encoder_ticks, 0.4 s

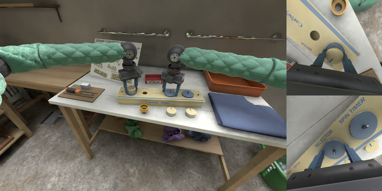R joints 94 40 -88 112 95 -93 -79, 708 -105 67, 0 0 -100, -50 -87 0, 66. L joints 102 42 -96 112 98 -88 -80, 707 120 77, 0 -1 -100, -50 86 -1, 50. Torso joints 445. Base. Camera 149 7 440, 81 6 -59, 8 -100 0
3120,2509,1051,3319,3123,985,1152,66,3208,2525,957,3325,3169,1046,1137,50,445,0,0,2048

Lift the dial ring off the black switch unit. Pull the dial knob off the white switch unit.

3113,2508,1047,3318,3117,991,1151,56,3222,2529,972,3318,3189,1025,1129,40,444,0,0,2048
